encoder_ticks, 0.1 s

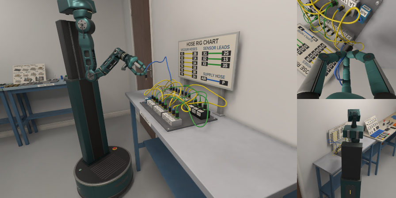R joints -39 -7 139 -43 -74 -100, 438 181 1092, 62 41 -67, -72 64 -27, 5, tips 0 -11 152, 8 5 149, -10 6 152. Torso joints 789. Base. Camera 1156 -603 1230, -63 71 -30, 76 65 -6
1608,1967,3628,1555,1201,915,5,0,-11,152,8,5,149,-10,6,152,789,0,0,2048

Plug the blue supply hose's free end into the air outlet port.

1627,1922,3578,1574,1292,973,0,0,-8,149,8,5,149,-5,2,148,789,0,0,2048
